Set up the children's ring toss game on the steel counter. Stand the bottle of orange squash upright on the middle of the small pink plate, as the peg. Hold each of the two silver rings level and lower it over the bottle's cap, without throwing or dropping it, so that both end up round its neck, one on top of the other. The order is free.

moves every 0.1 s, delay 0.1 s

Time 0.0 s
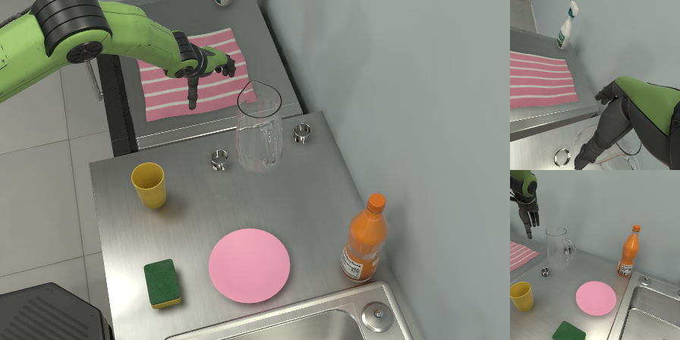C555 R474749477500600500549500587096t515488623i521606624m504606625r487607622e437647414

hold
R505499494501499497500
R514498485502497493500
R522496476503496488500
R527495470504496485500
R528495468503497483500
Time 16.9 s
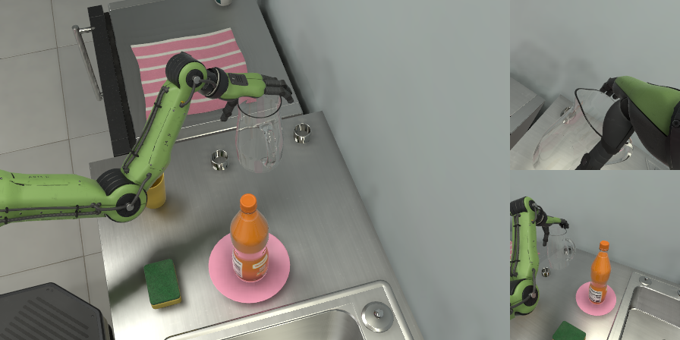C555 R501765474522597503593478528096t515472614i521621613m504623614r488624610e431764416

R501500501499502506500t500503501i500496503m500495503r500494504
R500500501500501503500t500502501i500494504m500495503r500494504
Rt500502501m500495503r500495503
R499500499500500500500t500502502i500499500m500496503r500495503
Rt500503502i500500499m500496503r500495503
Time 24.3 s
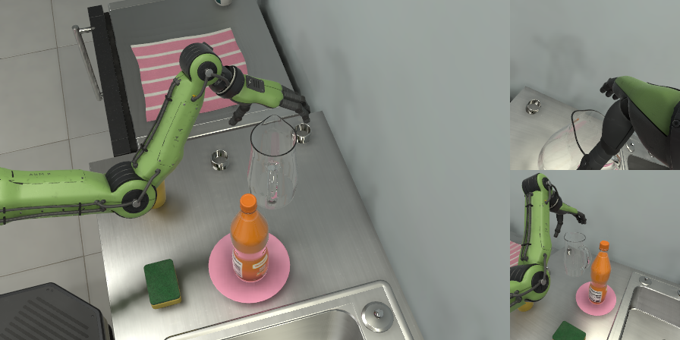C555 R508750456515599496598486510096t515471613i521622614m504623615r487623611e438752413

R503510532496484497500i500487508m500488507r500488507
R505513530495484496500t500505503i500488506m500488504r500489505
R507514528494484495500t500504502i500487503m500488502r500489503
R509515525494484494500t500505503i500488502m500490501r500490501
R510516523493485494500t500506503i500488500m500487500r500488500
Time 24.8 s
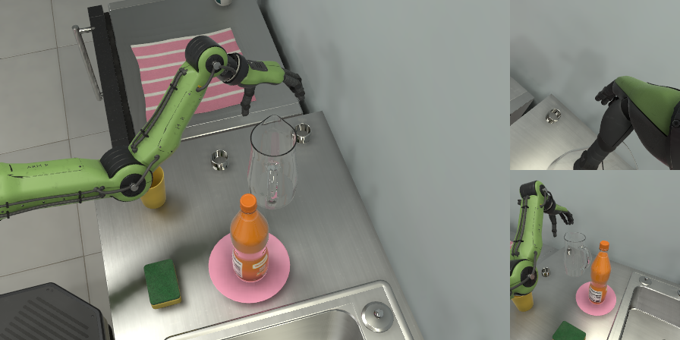C555 R511756473522597492590483541096t515483620i521601625m504602625r487604621e435752422

R510517521493485493500t500510503i500489500m500487500r500488500
R510517519493486492500t500511502i500489500m500488500r500488500
R511517516492486492500t500509501i500496500m500495500r500495500
R512517513492487492500t500513500i500496500m500496500r500495500
R513517511492487491500t500513500r500496500
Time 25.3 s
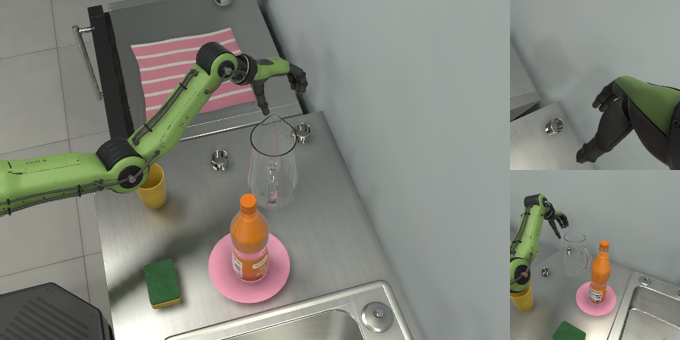C555 R517765483537592487572480566073t515496624i521585626m504585625r487587621e433752427

R513518509491488491500t500508500i501500500m499500500r500497500
R512517508491488491500t501507501i500495500m500497500
R512517507491488490500t500503500i500499500m500499500
R511517506490489490500t500507500i500496500m500498500
R511517504490489490500t500501500i500502500m500501500
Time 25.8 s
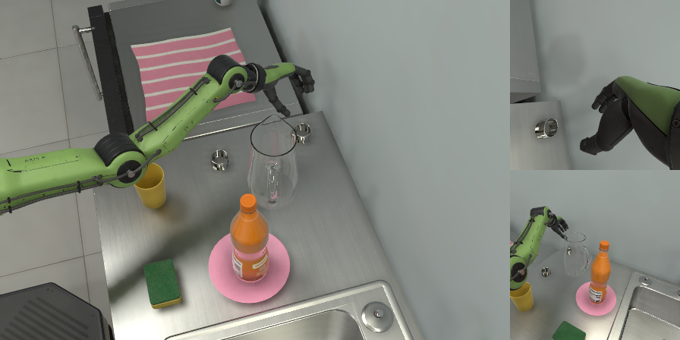C555 R525774487555581482552483584056t515510625i521581626m504582625r487584621e432752429

R510515504491490490500
R506510502495494494500t500498500
hold
hold
R499499500
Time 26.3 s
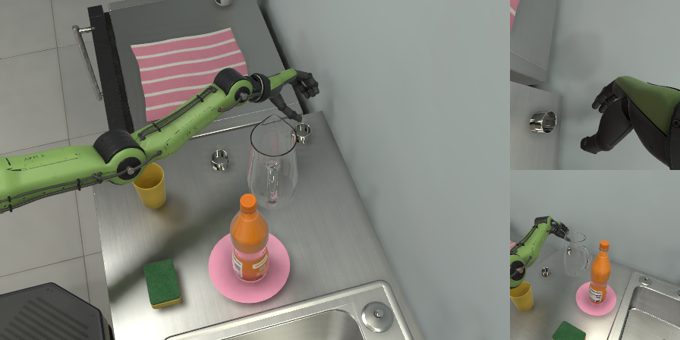C555 R529780489568571481538488592056t515511625i521582626m504583625r487584621e431751430

R499500500
R500505500e500505500
R500513500e500513500
R500521500e500520500
R500525500e500522500
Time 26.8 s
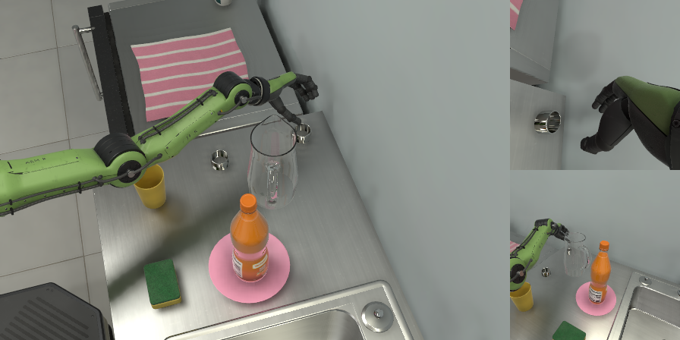C555 R529783489567571481538488592057t515511625i521582626m504583625r487584621e431753430

R500525501e500521500
R500522501e500521500
R500517500e500522500
R500509500e500515499
hold
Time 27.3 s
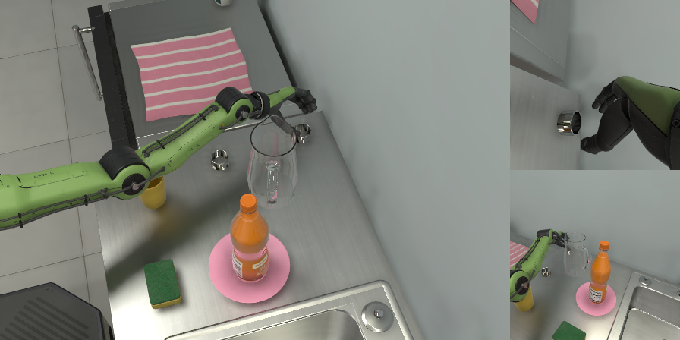C555 R529795489567572481538488592057t515511625i521582626m504583625r487584621e431765431

hold
hold
hold
R500509500
R500517500
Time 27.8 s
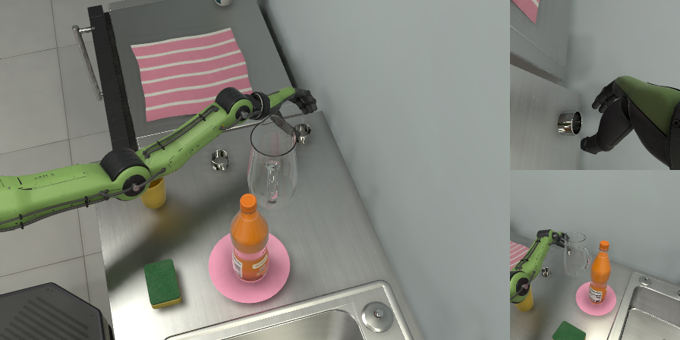C555 R529795489567571482538488592057t515511625i521582626m504583625r487584621e432766431

R499521501500499500500
R500520501t500504500i500496500m500496500r500496500
R500518500t500512500i500488500m500488500r500488500
R500513500500499500500i500488500m500488500r500488500
R499507501t500503500i500499500m500496500r500494500
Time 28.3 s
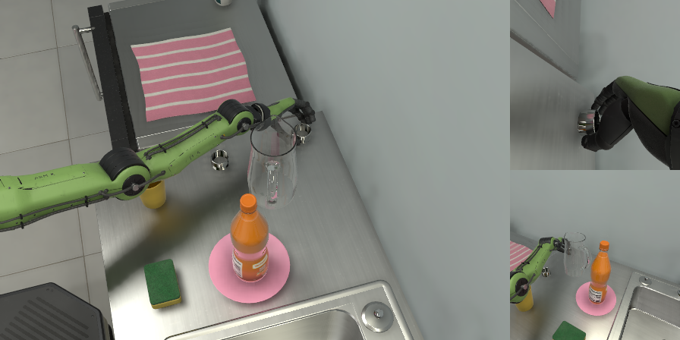C555 R529806489568572482537488592043t515518625i521575626m504576625r487576622e431767431

R499503501t502508498i500497499m500500499r500498500
Rt503521495i500490497m500497498
Rt504532490i500482495m500492497
Rt504529492m501490498
Rt504530491i499480495m501488497r500497500
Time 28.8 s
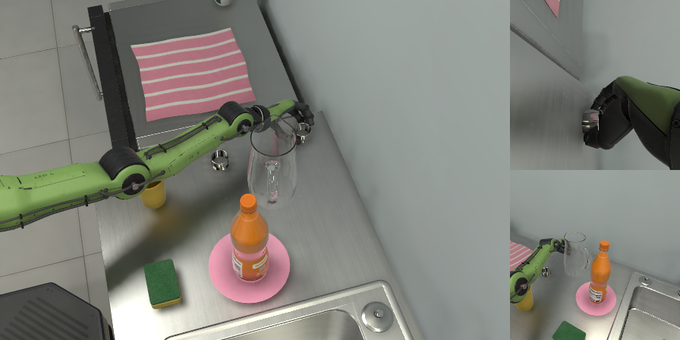C555 R529806489568572483537488592039t514521624i522574625m504576625r488572622e431767432

hold
R500499500m500488497
R500494500e500494500
R500489500e500487500
R500483500e500482500
R499479500e500481500
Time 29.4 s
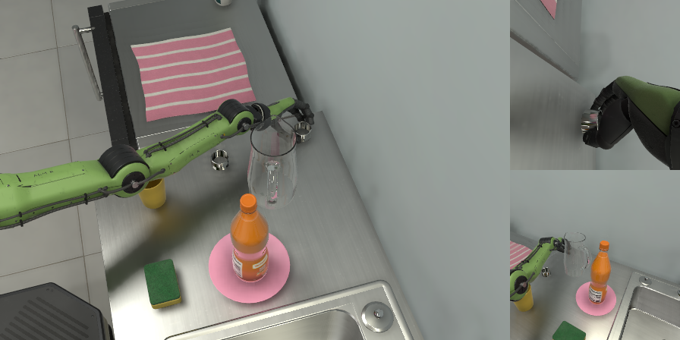C555 R529804489568572482537488592038t515521624i521574625m504575625r488569622e431764432

R500475500e500480499
R500472499e500480499
R500474499e500479499
R500476500e500478500
R500479500e500479500
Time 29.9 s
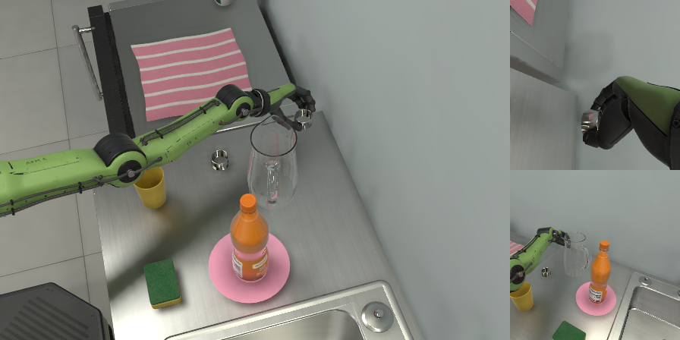C555 R529791489568571482537488592038t515521624i521574625m504575625r488569622e431753431

R500480500e500480500
R500481500e500480500
R499479500e500480500
R499477500e500479500
R499477500e500478500
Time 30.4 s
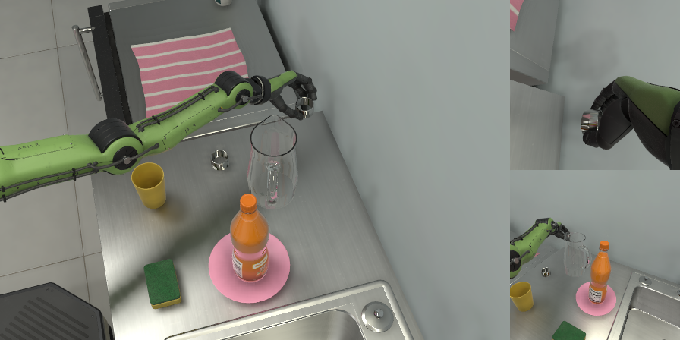C555 R529780489568571482537488592038t515521624i521574625m504575625r488569622e431742431

R500477500e500477500
R500479500e500478500
R500478500e500479500
R500478500e500479500
R500479500e500479500
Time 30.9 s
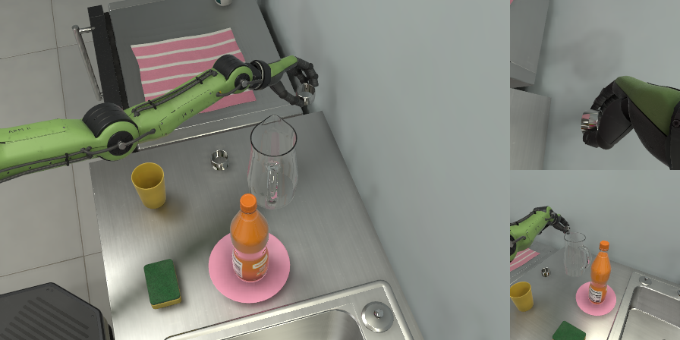C555 R529768489568571482537488592038t515521624i521574625m504575625r488569622e431730431

R500480500e500480500
R499480500e500481499
R500478500e500480499
R500479499e500480500
R500480499e500479500
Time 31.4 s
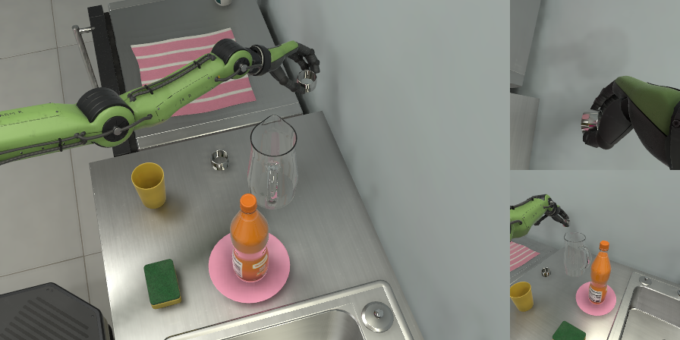C555 R529757489568571482537488592038t515521624i521574625m504575625r488569622e431719431

R499478500e500479500
R499478500e500478500
R500480500e500477500
R500483500e500477501
R500486500e500482501
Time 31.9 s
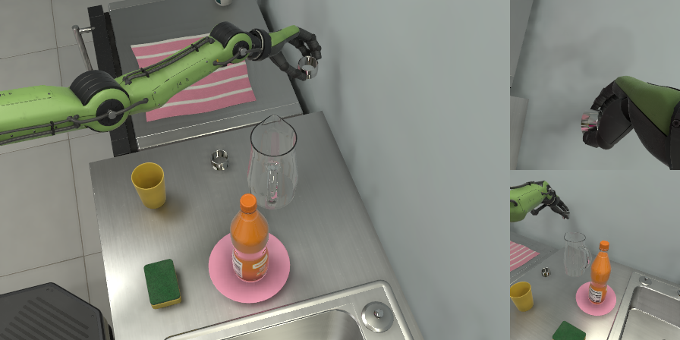C555 R529746489568572482537488592038t515521624i521574625m504575625r488569622e431707431

R499492500e500491500
hold
hold
hold
R502497488500503500500
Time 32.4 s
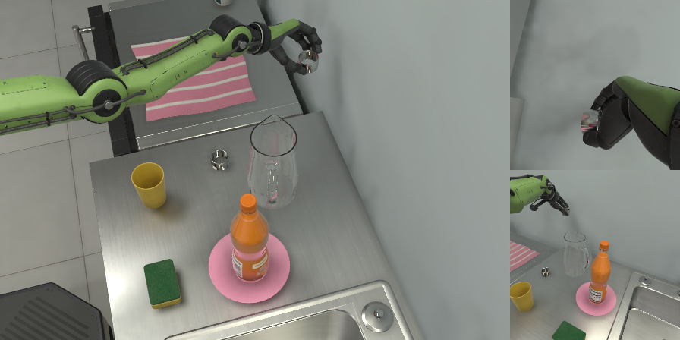C555 R529742489568572482537488592038t515521624i521574625m504575625r488569622e431702431

R502494473500506500500
R501493460500508500500
R498491454500510500500
R494490451500511500500
R490490451500511500500
